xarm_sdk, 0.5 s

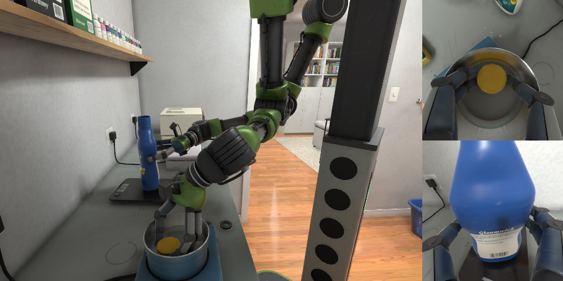R 461 324 1039, 52 81 -26, 84 -54 0, 101, tips 0 -56 145, 12 64 146, -12 59 146. L 107 524 978, -1 50 -86, 100 0 -1, 41, tips 0 29 145, 12 -29 146, -12 -30 146. Camera -195 748 1315, 62 -73 -29, -76 -65 1
right.set_servo_cartesian([460.9, 323.8, 1038.8, -180.0, -75.2, 57.3])
right.set_gripper_position(678)
right.move_thumb(0.0, -56.3, 145.4)
right.move_index(11.5, 63.7, 146.1)
right.move_middle(-11.5, 59.0, 146.5)
left.set_servo_cartesian([107.4, 524.1, 978.4, -179.5, -30.2, 89.5])
left.set_gripper_position(275)
left.move_thumb(0.0, 28.8, 144.6)
left.move_index(11.5, -28.6, 146.2)
left.move_middle(-11.5, -29.7, 146.5)

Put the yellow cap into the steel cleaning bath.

right.set_servo_cartesian([460.7, 323.1, 1033.3, -180.3, -75.3, 57.6])
right.set_gripper_position(580)
right.move_thumb(0.0, -25.2, 144.3)
right.move_index(11.5, 38.2, 147.9)
right.move_middle(-11.5, 34.7, 146.8)
left.set_servo_cartesian([107.7, 524.1, 993.2, -179.5, -30.2, 89.6])
left.set_gripper_position(382)
left.move_thumb(0.0, 38.2, 145.7)
left.move_index(11.5, -35.8, 146.3)
left.move_middle(-11.5, -36.2, 146.7)
